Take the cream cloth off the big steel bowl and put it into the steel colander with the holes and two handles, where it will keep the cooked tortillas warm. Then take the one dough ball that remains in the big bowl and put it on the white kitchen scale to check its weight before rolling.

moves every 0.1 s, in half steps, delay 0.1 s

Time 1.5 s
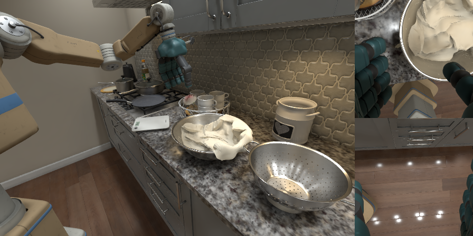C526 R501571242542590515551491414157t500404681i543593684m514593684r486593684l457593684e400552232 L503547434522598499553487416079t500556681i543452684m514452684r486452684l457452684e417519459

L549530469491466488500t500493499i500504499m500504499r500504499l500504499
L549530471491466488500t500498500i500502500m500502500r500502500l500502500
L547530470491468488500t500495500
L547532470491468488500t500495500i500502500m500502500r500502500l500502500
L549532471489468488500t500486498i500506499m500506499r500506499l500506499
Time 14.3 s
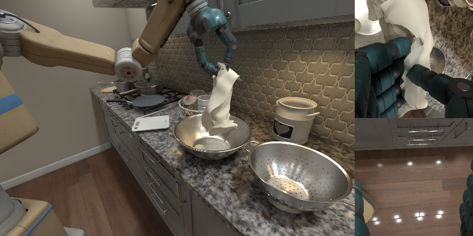C526 R501571242542590516551491414157t500404681i543593684m514593684r486593684l457593684e400552232 L536526393543590495589457489000t500505674i543487682m514487682r486487682l457487682e448520418

L502488488499504497500
L511480476
L520470461499506496500
L528462444500508494500
L537452430499512491500
L541448419497512490500
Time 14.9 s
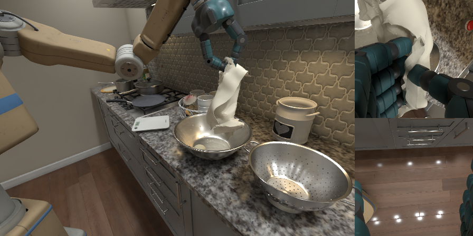C526 R501571242542590515551491414157t500404681i543593684m514593684r486593684l457593684e400552232 L542519383546588492587453485000t500505674i543487682m514487682r486487682l457487682e454514408

L543454413497512490500
L544462412497514490500
L543472409498514489500
L542480407498512489500
L540490404498512489500
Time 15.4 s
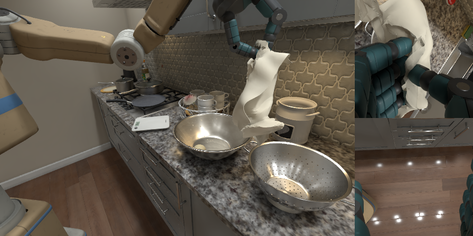C526 R501571242542590515551491414157t500404681i543593684m514593684r486593684l457593684e400552232 L556509356552584483580446474000t500505674i543487682m514487682r486487682l457487682e459503389

L540496406498512489500
L537510413498508493500
L531524430499504496500
L517544457
L507560487
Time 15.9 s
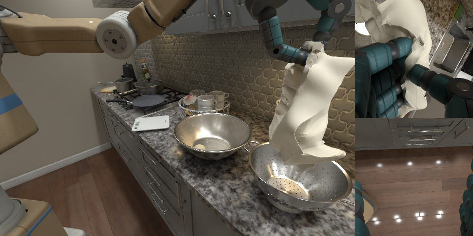C526 R501571242542589516551491414157t500404681i543593684m514593684r486593684l457593684e400552232 L566513336554582479576442469000t500505674i543487682m514487682r486487682l457487682e459495374

L502570507
L502566518
L505558529
L509548541
L515536554
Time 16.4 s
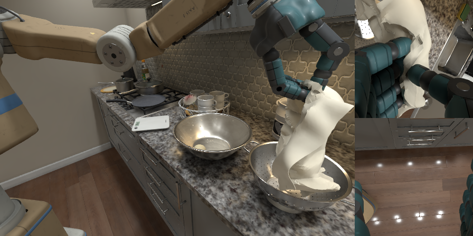C526 R501571242542589516551491414157t500404681i543593684m514593684r486593684l457593684e400552232 L570532340555581479575441470000t500505674i543487682m514487682r486487682l457487682e458505377

L518530562498500499500
L518526564
L515522560
L511516546
L503510533
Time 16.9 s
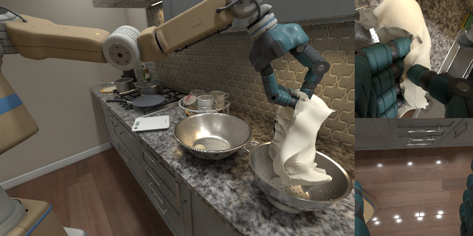C526 R501571242542589516551491414157t500404681i543593684m514593684r486593684l457593684e399552232 L577540355554581478575441470000t500505674i543487682m514487682r486487682l457487682e459502384

L496502518
hold
hold
hold
hold
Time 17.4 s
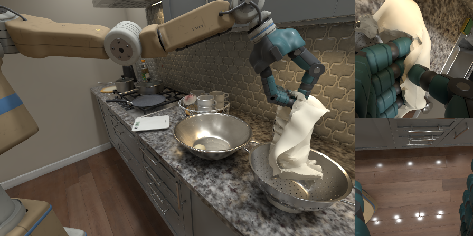C526 R501571242542589516551491414157t500404681i543593684m514593684r486593684l457593684e400552232 L578540357555581478575441470000t500505674i543487682m514487682r486487682l457487682e459501385

hold
hold
L487496502
hold
hold
